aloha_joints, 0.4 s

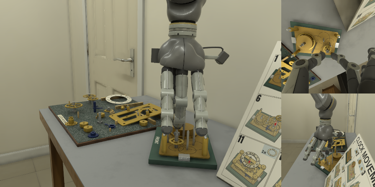R joints -33 50 -44 105 28 54 74, 576 -24 96, -7 -6 -100, -51 -86 8, 16, tips 0 -21 175, 30 121 160, 0 18 178, -30 121 160. Torso joints 879. Base. Camera 267 -438 267, 45 86 -22, 89 -46 1
[-0.577, 0.880, -0.770, 1.840, 0.483, 0.949, 1.285, 0.10, 0.000, -0.021, 0.175, 0.030, 0.121, 0.160, 0.000, 0.018, 0.178, -0.030, 0.121, 0.160, 0.879, 0.000, 0.000, 0.000]

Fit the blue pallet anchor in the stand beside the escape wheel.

[-0.682, 0.798, -0.760, 1.888, 0.425, 0.933, 1.250, 0.10, 0.000, -0.021, 0.175, 0.030, 0.125, 0.157, 0.000, 0.018, 0.178, -0.030, 0.125, 0.157, 0.879, 0.000, 0.000, 0.000]
